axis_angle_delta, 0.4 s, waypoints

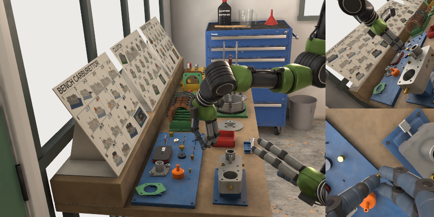R 513 -106 94, -3 0 -100, -66 75 2, 0, tips 0 -8 145, 12 8 147, -12 4 146. L 380 136 163, 56 -83 6, -51 -40 -76, 126, tips 0 75 145, 12 -74 147, -12 -74 147. Base. Camera 622 869 608, 1 -93 -37, -100 1 -6

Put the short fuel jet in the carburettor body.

right position: -3.7 7.8 0.0; rotation: 0.83 0.56 -0.02 0.8; thumb: 0.0 0.3 -0.1; index: 0.0 -0.4 -0.1; middle: 0.0 0.0 0.0
left position: 0.0 0.0 0.0
base: 0.0 0.0 0.0
